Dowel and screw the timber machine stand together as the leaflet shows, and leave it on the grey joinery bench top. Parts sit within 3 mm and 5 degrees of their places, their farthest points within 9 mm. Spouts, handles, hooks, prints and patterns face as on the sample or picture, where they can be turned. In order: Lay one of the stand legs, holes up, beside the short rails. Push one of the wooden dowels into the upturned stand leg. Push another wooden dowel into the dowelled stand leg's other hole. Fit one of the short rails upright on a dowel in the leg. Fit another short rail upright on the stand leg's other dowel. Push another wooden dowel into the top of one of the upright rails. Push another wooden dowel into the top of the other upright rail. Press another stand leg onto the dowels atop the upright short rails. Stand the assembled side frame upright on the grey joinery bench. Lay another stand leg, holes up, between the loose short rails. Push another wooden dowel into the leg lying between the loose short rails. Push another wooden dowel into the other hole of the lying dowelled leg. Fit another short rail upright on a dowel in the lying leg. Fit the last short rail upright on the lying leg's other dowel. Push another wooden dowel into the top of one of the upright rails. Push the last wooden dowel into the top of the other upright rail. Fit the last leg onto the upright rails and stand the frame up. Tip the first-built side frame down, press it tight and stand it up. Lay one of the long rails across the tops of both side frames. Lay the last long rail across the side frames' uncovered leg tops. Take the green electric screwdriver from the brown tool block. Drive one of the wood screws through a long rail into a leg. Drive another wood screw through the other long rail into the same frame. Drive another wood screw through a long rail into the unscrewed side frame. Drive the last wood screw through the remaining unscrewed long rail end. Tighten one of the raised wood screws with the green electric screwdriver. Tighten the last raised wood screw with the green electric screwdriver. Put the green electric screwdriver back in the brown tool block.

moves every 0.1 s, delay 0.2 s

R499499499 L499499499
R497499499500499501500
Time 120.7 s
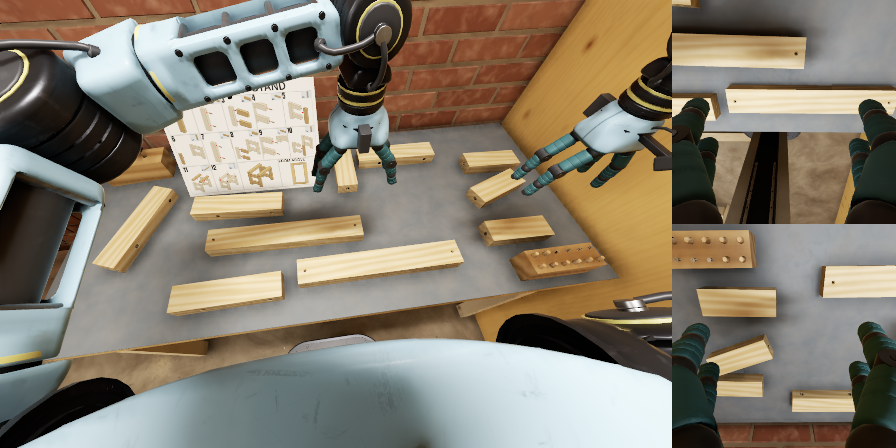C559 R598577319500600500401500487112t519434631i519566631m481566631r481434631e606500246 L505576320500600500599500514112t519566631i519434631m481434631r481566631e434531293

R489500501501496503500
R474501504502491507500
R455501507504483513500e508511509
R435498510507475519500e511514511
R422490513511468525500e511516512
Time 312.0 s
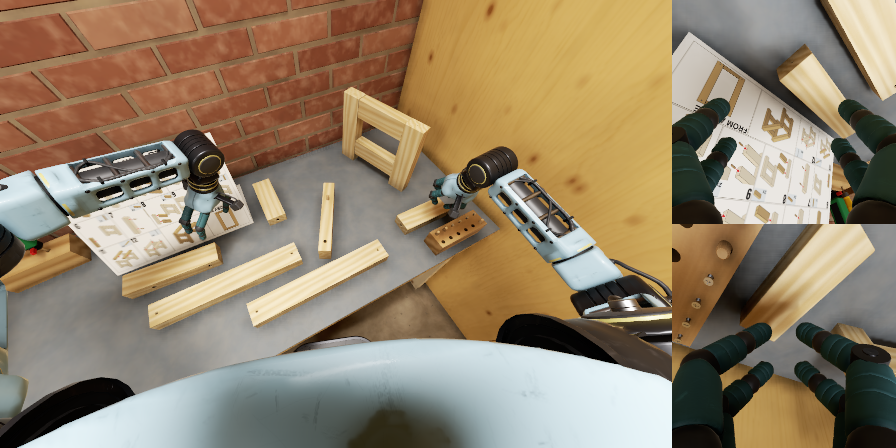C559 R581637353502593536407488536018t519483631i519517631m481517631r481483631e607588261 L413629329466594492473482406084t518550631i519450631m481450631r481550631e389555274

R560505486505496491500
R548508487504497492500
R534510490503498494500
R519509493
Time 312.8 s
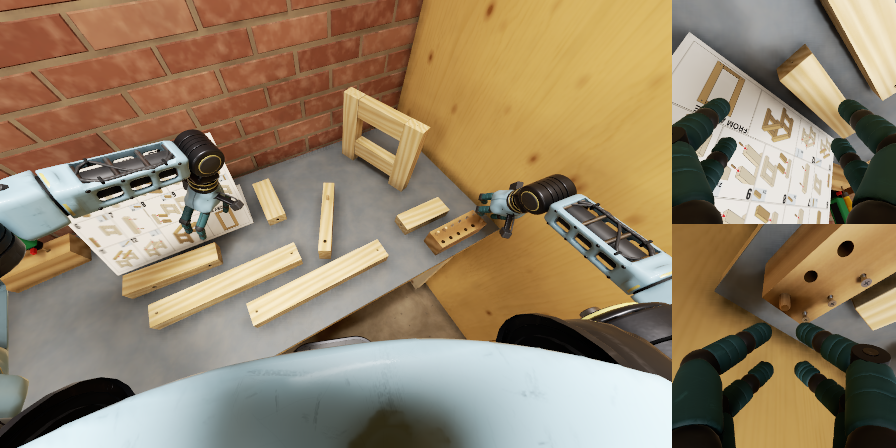C559 R613642346513588545404500529018t519483631i519517631m481517631r481483631e617576247 L413629330466594492473482406084t518550631i519450631m481450631r481550631e389555274

hold
hold
R498499499
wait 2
R499499498
hold
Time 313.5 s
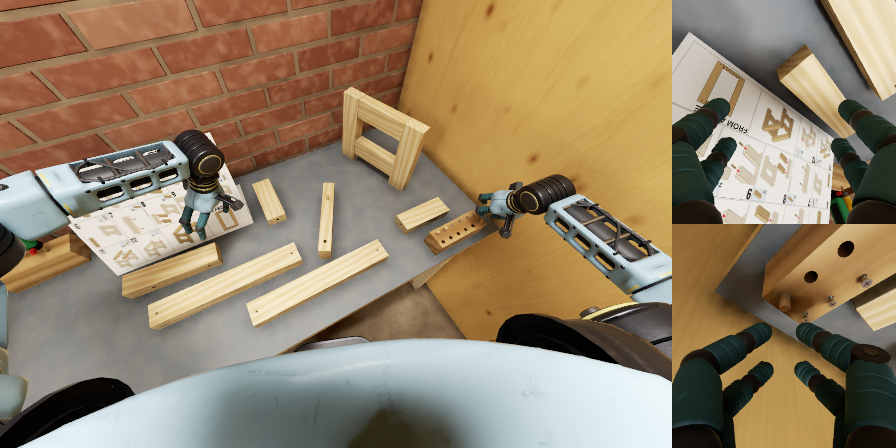C559 R612642346514588545404500529018t519483631i519517631m481517631r481483631e617576247 L413629329466594492473482406084t518550631i519450631m481450631r481550631e389555274

hold
R499504499
R499509500
R499513500
R499514499
R499514499
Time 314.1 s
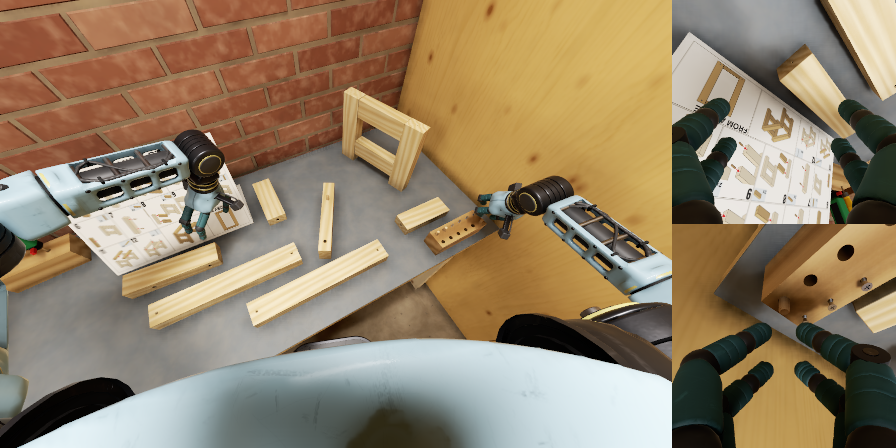C559 R612644346514588545404500529018t519483631i519517631m481517631r481483631e616578248 L413629329466594492473482406084t518550631i519450631m481450631r481550631e389555274

R499513498
R499508499
hold
hold
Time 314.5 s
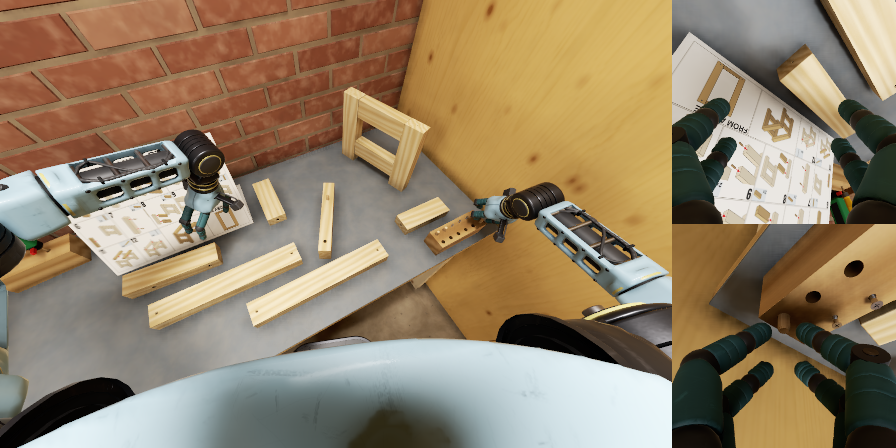C559 R612649346514588545404500529018t519483631i519517631m481517631r481483631e615580248 L413629329466594492473482406084t518550631i519450631m481450631r481550631e389555274

R499501499500501500500t500505500i500495500m500495500r500505500
hold
Rm500495500
Rt500505500i500495500m500495500r500505500
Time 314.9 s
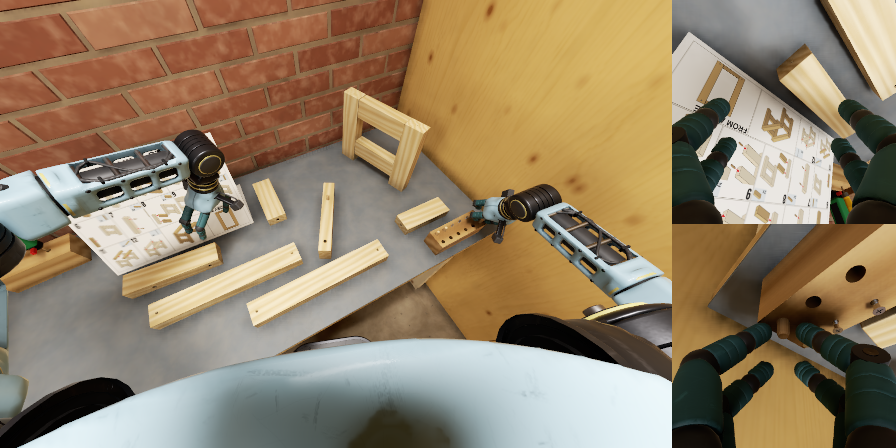C559 R612649347514588545405500530014t519485631i519516631m481515631r481485631e615580249 L413629330466594492473482406084t518550631i519450631m481450631r481550631e390555274

Rt500505500i500495500m500495500r500505500
Rt500505500i500495500m500495500r500505500
Rt500499500i500500499m500495500r500505500
Rt500499499i500500499m500496500r500505500
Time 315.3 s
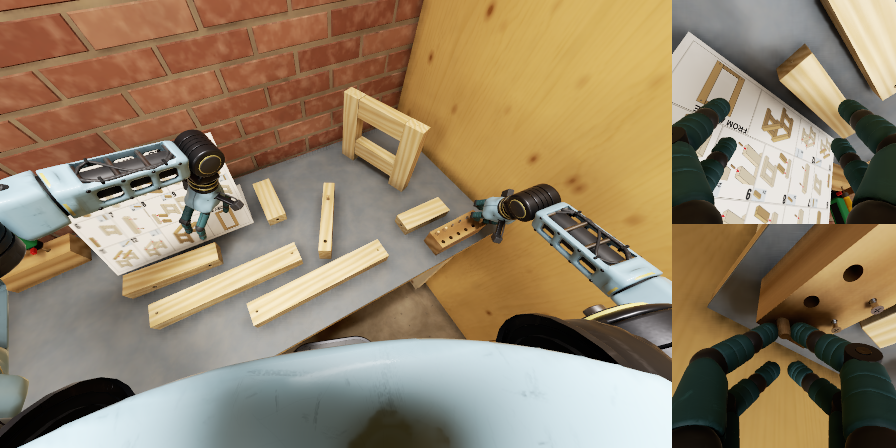C559 R612649347514588545405500530007t518489632i519512632m481509631r481490631e615580249 L413629330466594492473482406084t518550631i519450631m481450631r481550631e390555274

Rt500505498i500493497m500496498r500504498
Rt500508498i500490497m500493496r500507496
hold
hold
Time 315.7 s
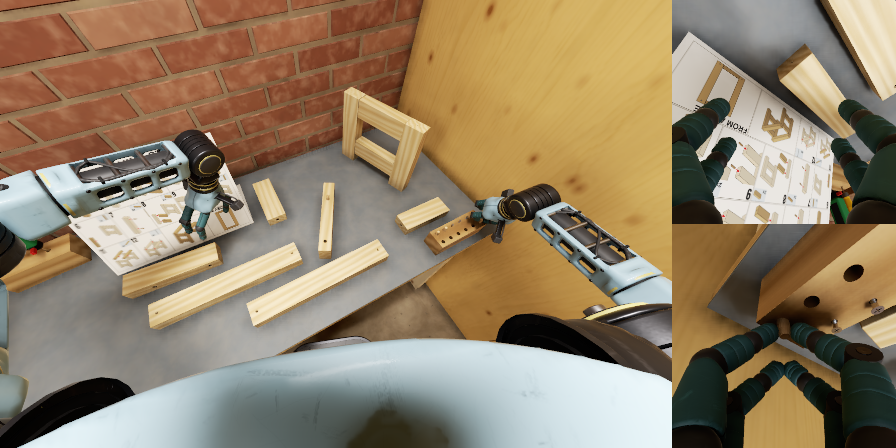C559 R612649347514588545405500530006t518489631i519512631m481506631r481493631e615580249 L413629330466594492473482406084t518550631i519450631m481450631r481550631e390555274

hold
R500501499
hold
hold
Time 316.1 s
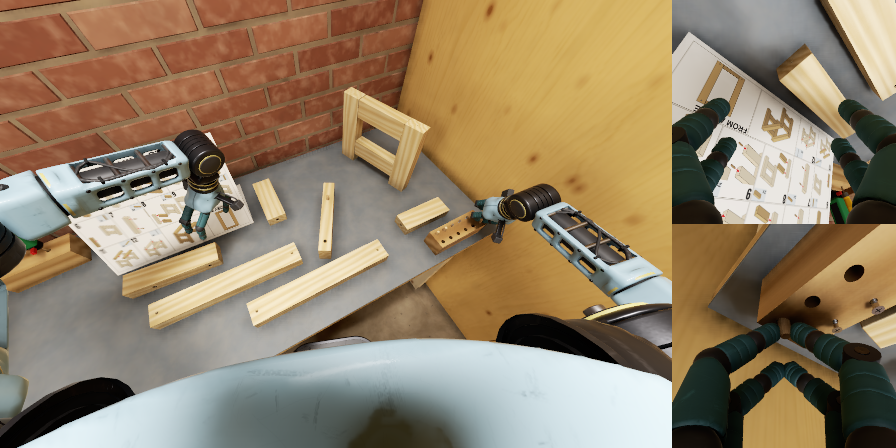C559 R612649347514588545405500530005t518490631i519512631m481506630r481494630e615580249 L413629330466594492473482406084t518550631i519450631m481450631r481550631e390555274

R500493499
R500484499
R500475499t500505498i500491497m500495498r500505498
R499471498t500503499i500493498m500497499r500502499
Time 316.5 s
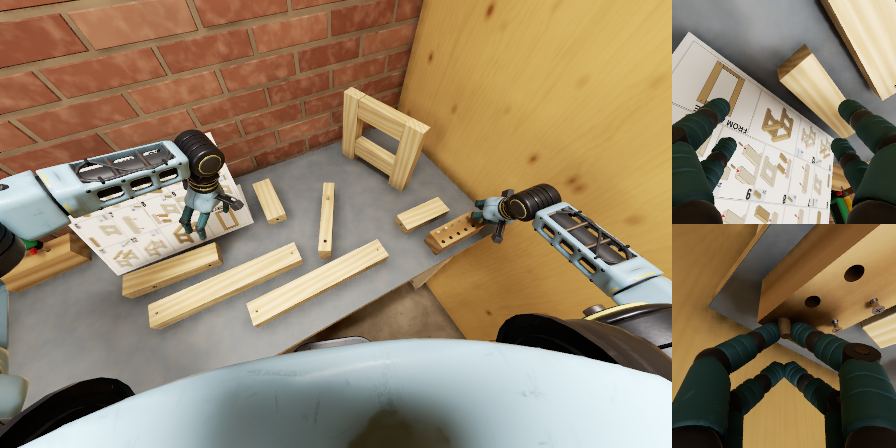C559 R612648346514588545405500530005t518491631i519512631m481506630r481494630e616579248 L413629330466594492473482406084t518550631i519450631m481450631r481550631e389555274

R495471497
R487473497500499500500i500493497
R471478496500498500500t500504498
R456483494500497500500
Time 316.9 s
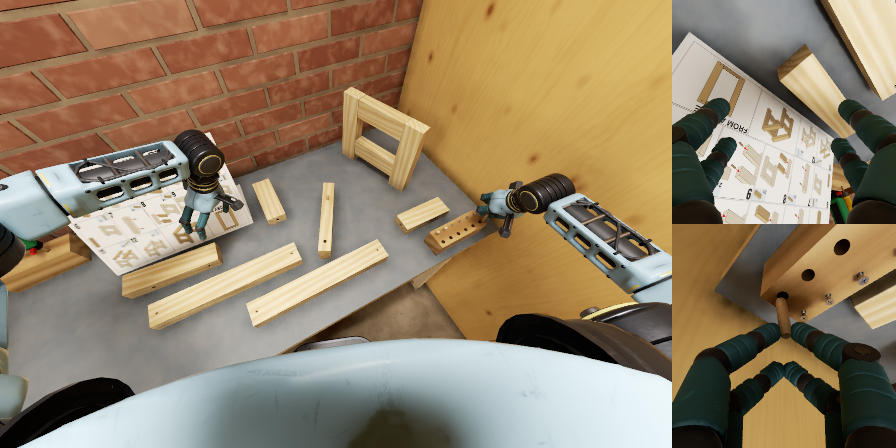C559 R611639346514588545405500530005t518490632i519512632m481506631r481493630e618575247 L413629329466594492473482406084t518550631i519450631m481450631r481550631e389555274

R443488493500497501500
R436492492500497501500
R433494492500496501500
R432496493500496501500t500505498i500492497m500496498r500505498e483527516
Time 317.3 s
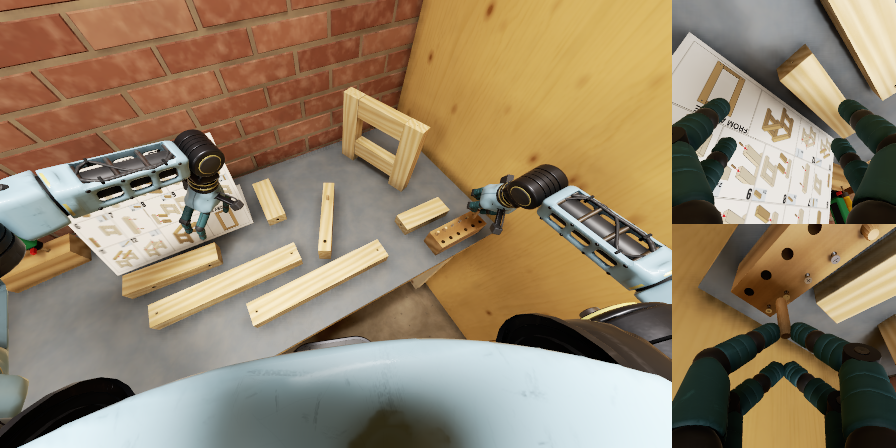C559 R596633344513588545404500527005t518490631i519512631m481506631r481493630e617576249 L413629329466594492473481406084t518550631i519450631m481450631r481550631e389555274

R432497493500496502500i500491497m500495498e477532517
R432498493501496502500t500506497i500490496m500494497r500506497e473534519
R432499493501495501500t500504498i500493497m500497498r500503498e470533520
R432500492500495501500i500494498r500503499
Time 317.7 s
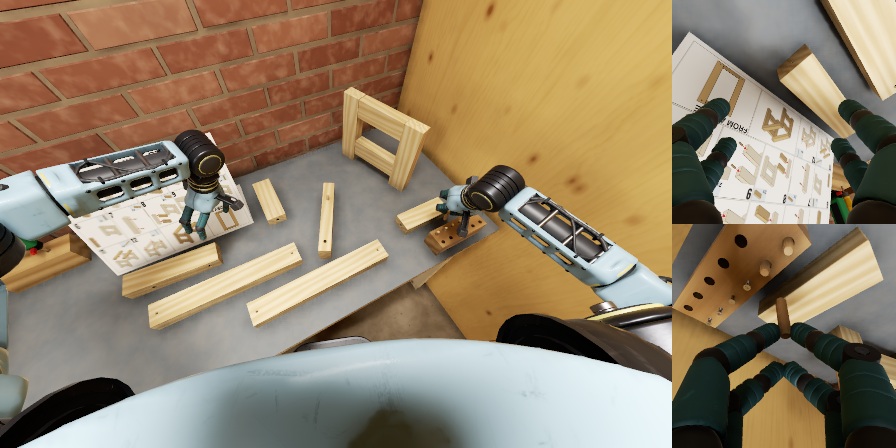C559 R573632342510588546403499523005t518490631i519512631m481506631r481493630e610586255 L413629329466594492473482406084t518550631i519450631m481450631r481550631e390555274

R432500492500495501500m500497499
R433501492500496501500
R433502491500496502500
R433503490500495502500
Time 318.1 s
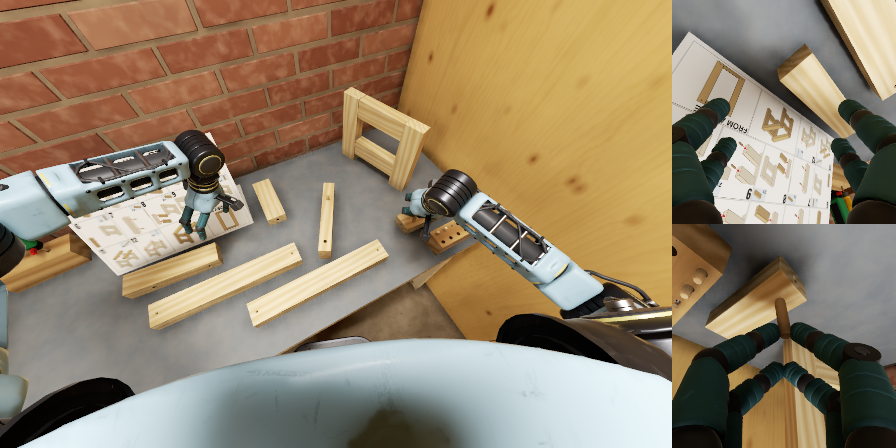C559 R549632340507588546402498518005t518490631i519512631m481506630r481493630e598597263 L413629329466594492473482406084t518550631i519450631m481450631r481550631e390555274

R433503489500495502500
R433504488501495501500
R434505488501495501500
R435506487500495501500
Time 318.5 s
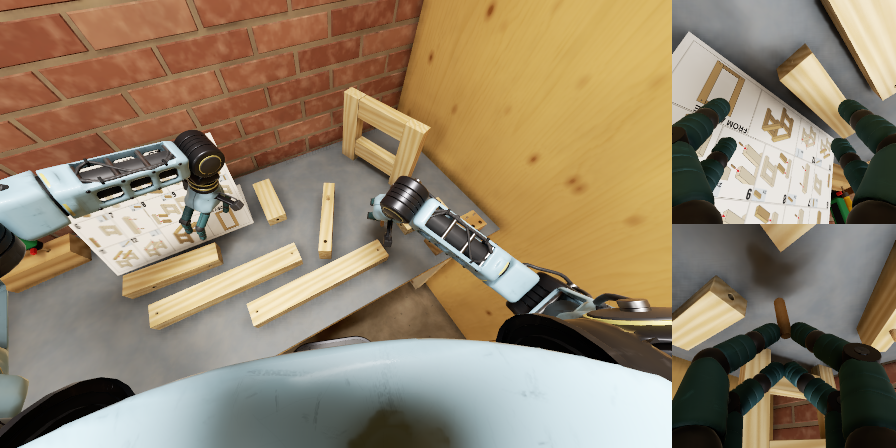C559 R528633337504588547401497514005t518490631i519512632m481506631r481493631e587602268 L413629329466594492473482406084t518550631i519450631m481450631r481550631e390555274

R436507486500495502500
R440509485500495502500
R450510486500496501500i500492497m500496498r500504498
R463510489500497501500t500505499i500491497m500495498r500505498
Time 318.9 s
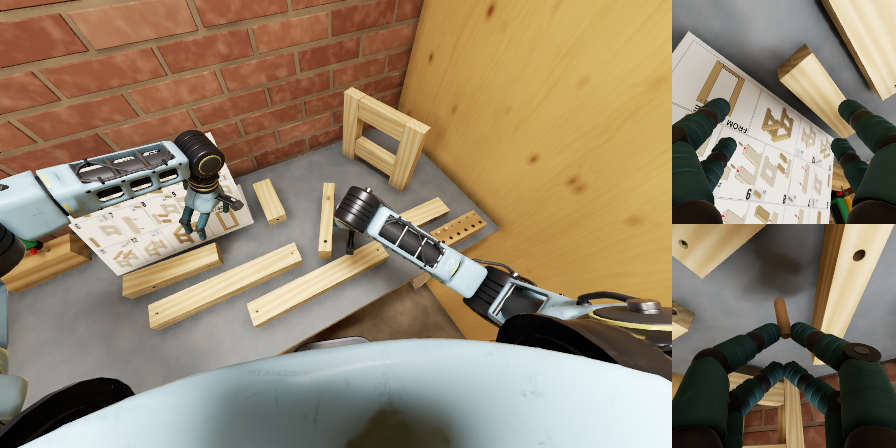C559 R505636333501588547400497508005t518490631i519512632m481506631r481493631e570607273 L413629329466594492473482406084t518550631i519450631m481450631r481550631e390555274

R480507493t500505498i500490496m500494497r500506497
Rt500506498
Rt500505498i500493497m500496498r500504498
R501500499t500504499m500497499r500503499
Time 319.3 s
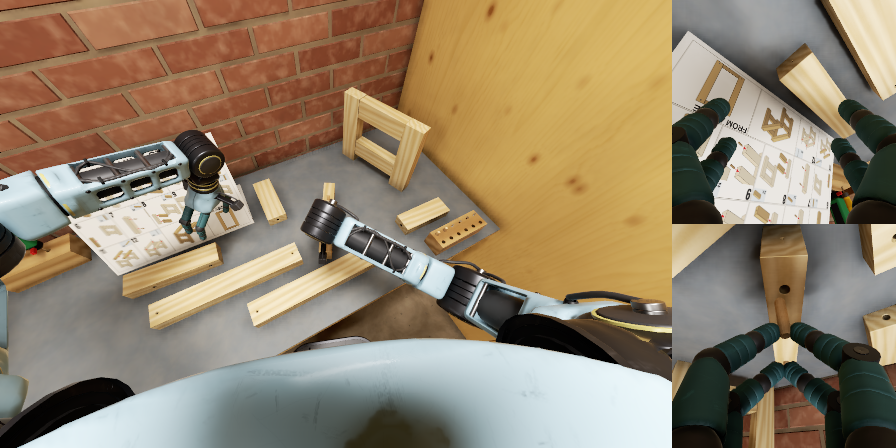C559 R490639329498588547400496504005t518490631i519512631m481506630r481493630e560608273 L413629329466594492473482406084t518550631i519450631m481450631r481550631e390555274

hold
hold
hold
R502500500
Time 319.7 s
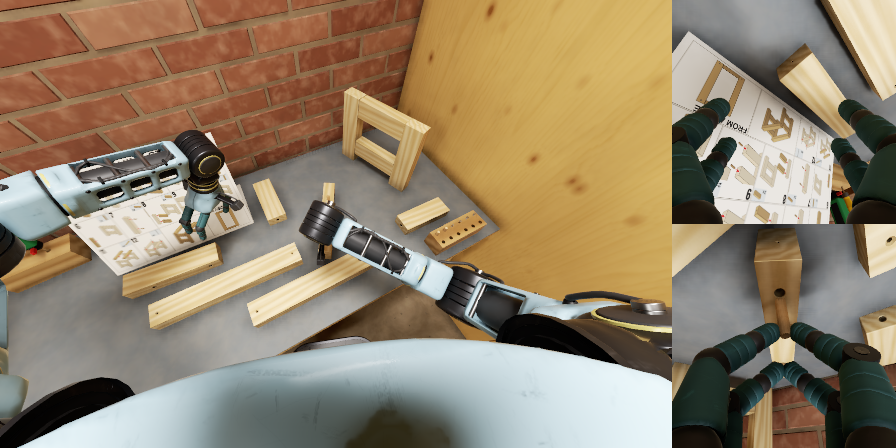C559 R490639329498588547400495504005t518490632i519512631m481506630r481493630e559608273 L413629329466594492473482406084t518550631i519450631m481450631r481550631e390555274

hold
hold
hold
hold
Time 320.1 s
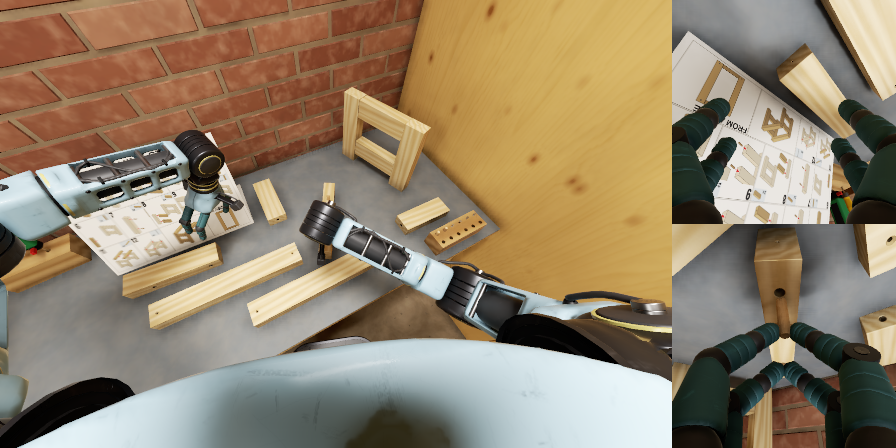C559 R490639329498588547400495504005t518490632i519512631m481506631r481493630e560608273 L413629329466594492473482406084t518550631i519450631m481450631r481550631e390555274

R503502498500499502500
R504505498499499504500
R504507498499499504500
R502507498
R501507499
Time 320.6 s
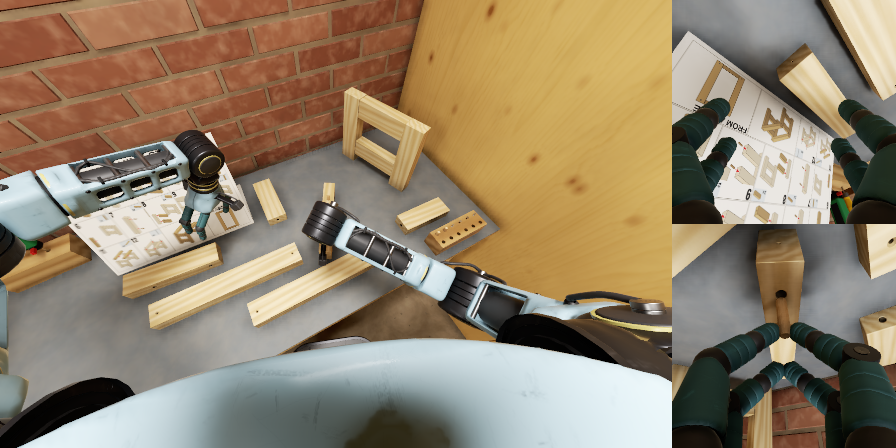C559 R491640329496588547400494503005t518490632i519512631m481506631r481493630e561608273 L413629329466594492473482406084t518550631i519450631m481450631r481550631e390555274

R500506499
R501504499
hold
hold
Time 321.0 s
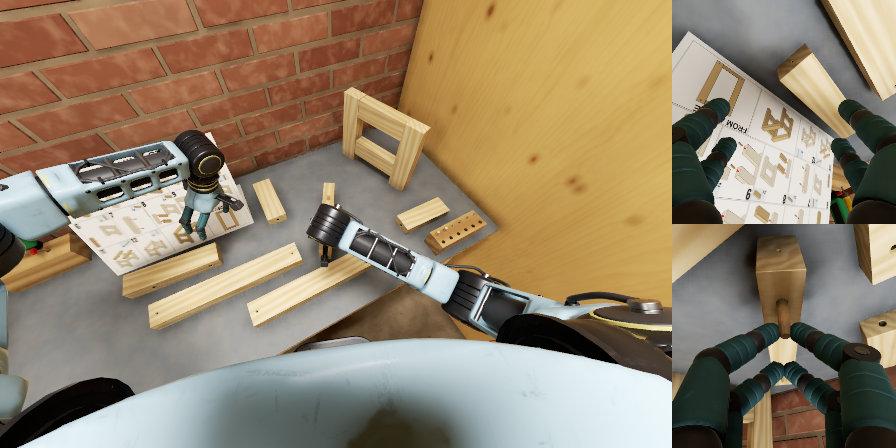C559 R491643329494588546400491503005t518490632i519512631m481506631r481493630e562609271 L413629329466594492473482406084t518550631i519450631m481450631r481550631e390555274

hold
Rt500502499i500496499m500498499r500502499
Rt500499500i500499500m500501500r500501500
Rt500498500i500502500m500502500r500498500
Rt500496500i500504500m500504500r500495500
Rt500494500i500505499m500506500r500493500
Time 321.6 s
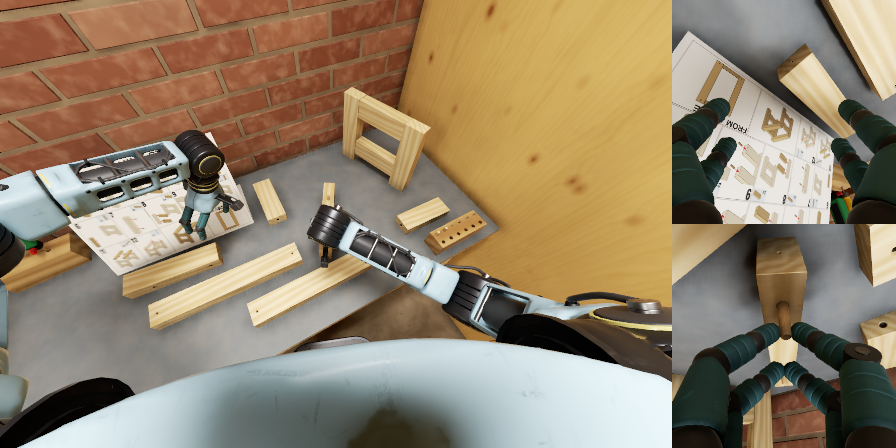C559 R491643329494589546400491503007t518489632i519513632m481507631r481493631e563609271 L413629329466594492473482406084t518550631i519450631m481450631r481550631e390555274

Rt500496499m500506500
Ri500500499
Ri500498500m500503500
Rr500499500
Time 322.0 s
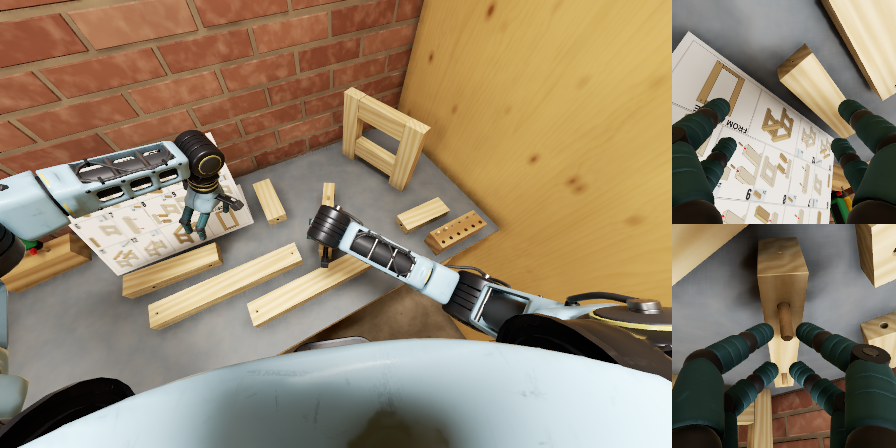C559 R491643329494589546400491503016t518484631i519517631m481514631r481486631e563609271 L413629329466594492473482406084t518550631i519450631m481450631r481550631e390555274

Rt500501500
R500496499
R500491499
R500487499
R501485500
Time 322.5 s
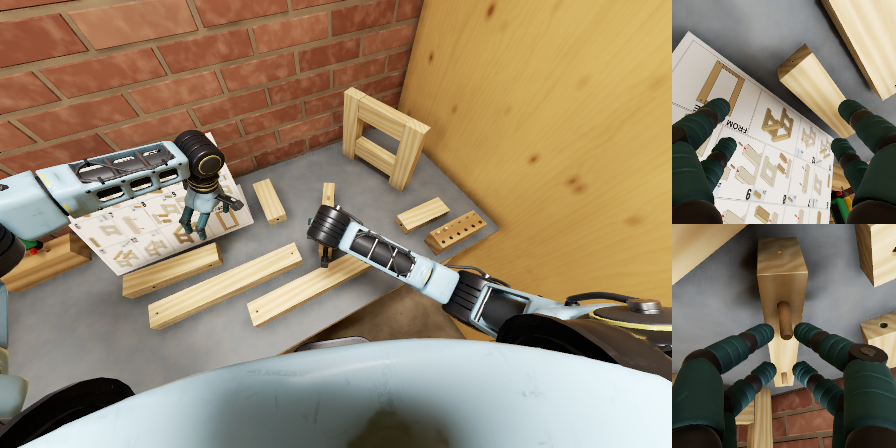C559 R491642329494589546400491503014t518485631i519515631m481515631r481485631e562609271 L413629329466594492473482406084t518550631i519450631m481450631r481550631e390555274

R501487500
R501492499
hold
hold
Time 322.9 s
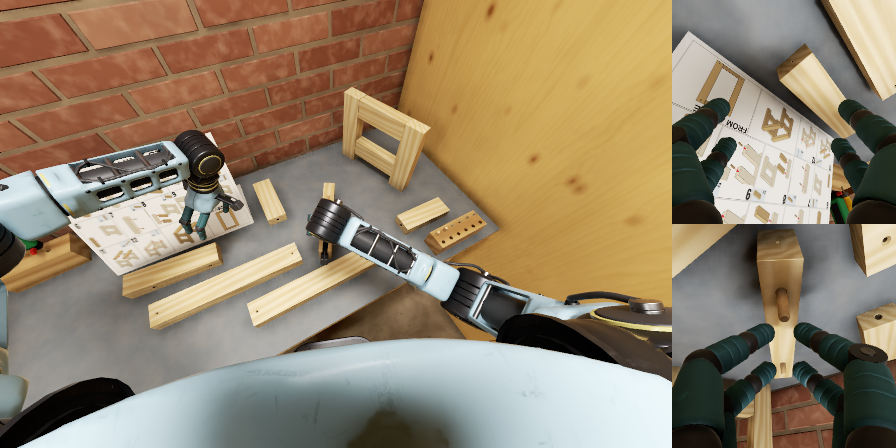C559 R491638329494589546400491503014t518485631i519515631m481515631r481485631e562608273 L413629329466594492473482406084t518550631i519450631m481450631r481550631e390555274

Rt500504500i500495500m500496500r500504500
hold
Rt500504500i500495500m500496500
Rt500504500i500495500m500496500r500504500
Rt500504500i500495500m500496500r500504500
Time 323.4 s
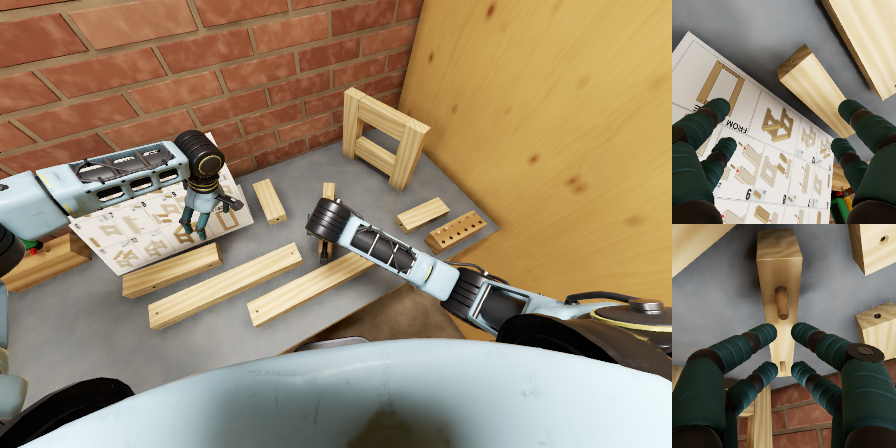C559 R491638329494589546400491503007t518489631i519512631m481512631r481488631e562608273 L413629329466594492473482406084t518550631i519450631m481450631r481550631e390555274

Rt500504500i500495500m500496500r500504500
Rt500504500i500496500m500496500r500504500
Rm500496500r500504500
Rt500505498i500491496m500493497r500507497
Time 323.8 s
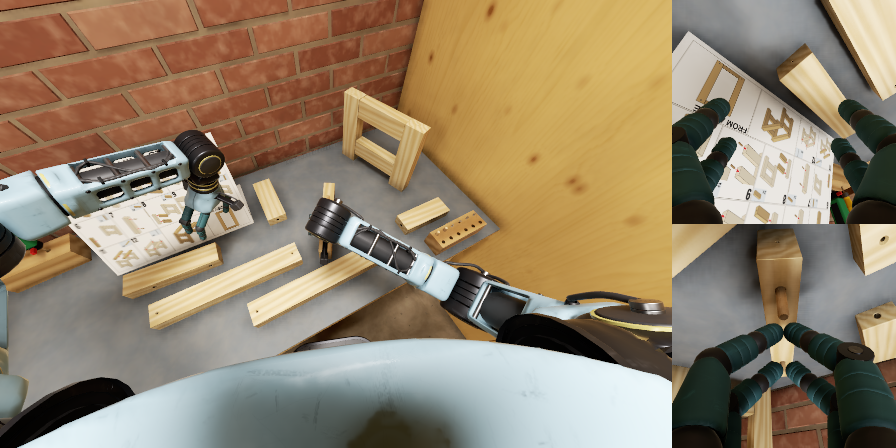C559 R491638329494589546400491503000t518493631i519507632m481507631r481493631e562608273 L413629329466594492473482406084t518550631i519450631m481450631r481550631e390555274

Rt500504499i500493497m500495498r500505498
R501501500i500493497m500495498r500505498
R501504500
R501508499
R500509499i500493497m500495498
R501510499t500503498
